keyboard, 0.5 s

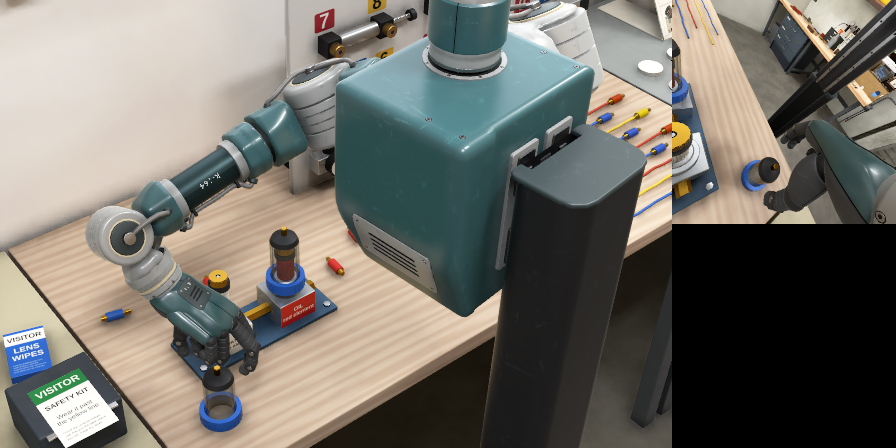R -156 1017 974, 1 100 0, 96 -1 -28, 73, tips 15 3 124, 24 91 125, 7 91 125, -10 40 66, -21 39 60. Base. Camera 1136, 0 63 78, 100 -1 0

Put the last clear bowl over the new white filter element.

> d1 f43 s2 x37 thumb 0 19 0 index 0 -21 0 middle 0 -21 0
